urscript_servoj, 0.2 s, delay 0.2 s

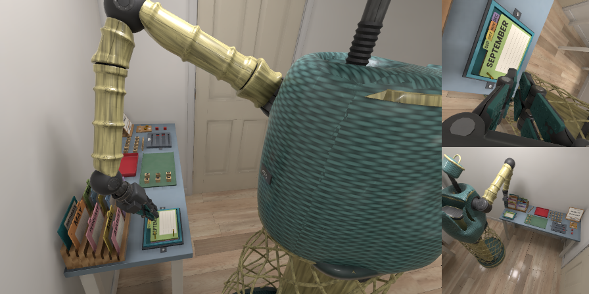R joints 119 12 16 115 -42 -48 -56, 507 -207 953, -50 -21 -84, -85 -11 52, 8. Torso joints 825. Base. Camera 441 429 1596, -23 -84 -50, -97 21 8
servoj([2.0834, 0.2080, 0.2862, 2.0086, -0.7338, -0.8460, -0.9740])
rq_move(237)
set_torso([0.825])
set_base([0.000, 0.000, 0.0000])

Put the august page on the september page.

servoj([2.0078, -0.0530, 0.3895, 1.9421, -0.9847, -1.0520, -0.4348])
rq_move(235)
set_torso([0.827])
set_base([0.000, 0.000, -0.0001])
